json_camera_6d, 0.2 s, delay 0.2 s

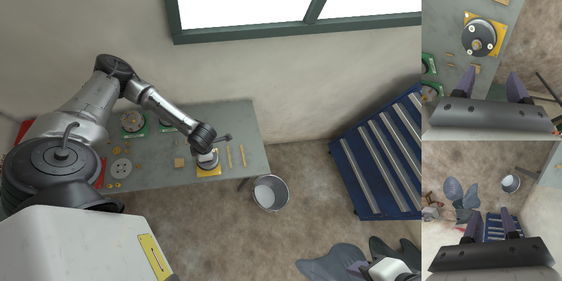R 329 296 381, 0 42 91, -44 -82 37, 35. L -27 62 735, 0 42 91, 20 89 -41, 60. Base. Head 54 65. Camera 899, 0 -42 -91
{"right": {"position": [0.329, 0.296, 0.381], "rotation": [-0.898, 0.401, -0.182, -0.440, -0.817, 0.373], "gripper": 0.035}, "left": {"position": [-0.027, 0.062, 0.735], "rotation": [0.979, -0.187, 0.083, 0.205, 0.889, -0.410], "gripper": 0.060}, "base": [0.000, 0.000, 0.000], "head": [0.950, 1.136]}

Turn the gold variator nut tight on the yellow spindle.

{"done": true}
